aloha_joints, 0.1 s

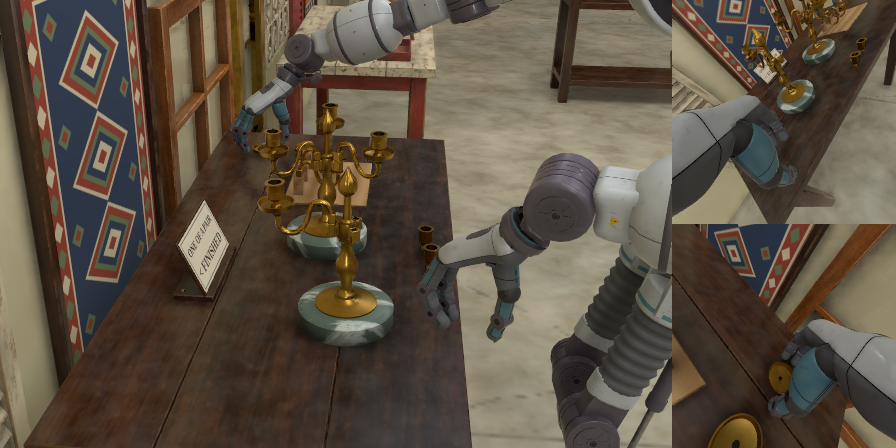R joints 70 46 -77 39 118 -40 -57, 820 -557 23, 1 1 -100, 89 46 1, 74, tips 21 11 153, 30 107 155, 5 105 154. L joints -42 47 32 136 62 -53 -15, 312 407 136, -1 0 -100, -88 47 1, 50, tips 21 -23 153, 30 -93 154, 6 -93 154. Torso joints 547. Camera 371 1400 741, 12 -90 -43, -99 -14 1
[-0.730, 0.829, 0.559, 2.372, 1.084, -0.928, -0.258, 0.42, 0.021, -0.023, 0.153, 0.030, -0.093, 0.154, 0.006, -0.093, 0.154, 1.222, 0.809, -1.339, 0.679, 2.067, -0.698, -0.997, 0.62, 0.021, 0.011, 0.153, 0.030, 0.107, 0.155, 0.005, 0.105, 0.154, 0.547]

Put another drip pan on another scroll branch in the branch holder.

[-0.730, 0.829, 0.558, 2.371, 1.084, -0.928, -0.258, 0.42, 0.021, -0.023, 0.153, 0.030, -0.092, 0.154, 0.006, -0.094, 0.155, 1.219, 0.809, -1.339, 0.684, 2.064, -0.692, -0.995, 0.55, 0.021, 0.016, 0.153, 0.030, 0.103, 0.155, 0.005, 0.100, 0.154, 0.547]
